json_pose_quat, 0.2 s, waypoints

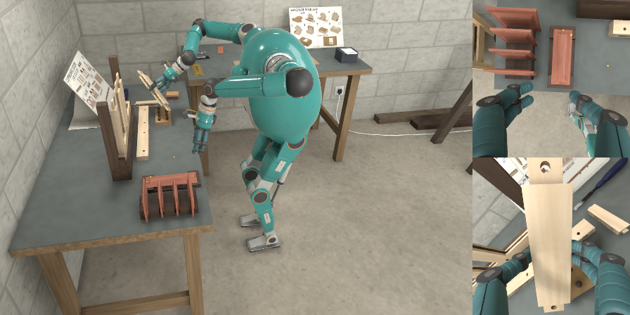R 548 -201 928, 77 -3 -64, -42 -78 -47, 50, tips 0 -34 145, 12 34 146, -12 34 146. L 400 398 955, 29 1 -96, 0 -100 -1, 56, tips 0 37 146, 12 -36 147, -12 -36 146. Base. Camera 484 1562 1703, -16 -80 -57, -98 19 1
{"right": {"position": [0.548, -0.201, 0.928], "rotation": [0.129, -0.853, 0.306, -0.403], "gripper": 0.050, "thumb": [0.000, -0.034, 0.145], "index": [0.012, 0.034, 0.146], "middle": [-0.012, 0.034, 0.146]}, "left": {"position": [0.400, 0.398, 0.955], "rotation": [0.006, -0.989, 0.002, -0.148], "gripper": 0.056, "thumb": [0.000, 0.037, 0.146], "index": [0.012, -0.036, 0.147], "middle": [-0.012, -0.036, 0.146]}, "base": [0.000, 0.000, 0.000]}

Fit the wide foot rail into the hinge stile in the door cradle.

{"right": {"position": [0.593, -0.186, 0.968], "rotation": [0.095, -0.815, 0.161, -0.548], "gripper": 0.036, "thumb": [0.000, -0.005, 0.135], "index": [0.012, 0.009, 0.140], "middle": [-0.012, 0.009, 0.140]}, "left": {"thumb": [0.000, 0.037, 0.145], "index": [0.012, -0.037, 0.147], "middle": [-0.012, -0.036, 0.147]}}
